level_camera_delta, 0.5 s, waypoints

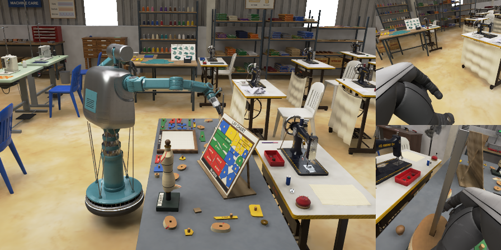R 250 710 2260, 47 88 -1, 0 -1 -100, 67, tips 16 -9 124, 16 102 125, 6 43 74. L -456 524 2939, 57 82 0, -6 4 -100, 18, tips 15 -24 124, 15 -70 125, 7 -43 74. Base. Camera 854, 0 33 94, 100 -1 0

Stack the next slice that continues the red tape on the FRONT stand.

R478431505500500499498t500503500i500497501m500500500 Li500500500m500500500
